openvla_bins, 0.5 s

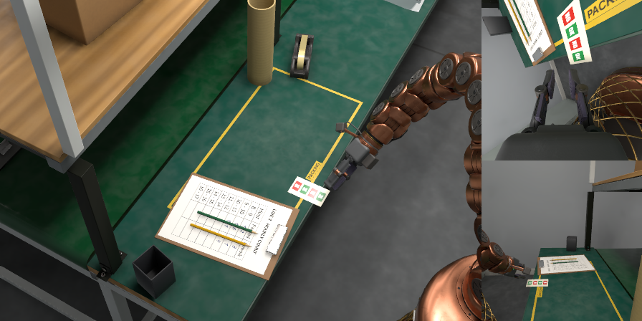R 245 59 1780, -62 74 25, 53 16 83, 24. Camera 1521, -1 -60 -80

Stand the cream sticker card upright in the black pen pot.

146 137 139 120 119 193 65
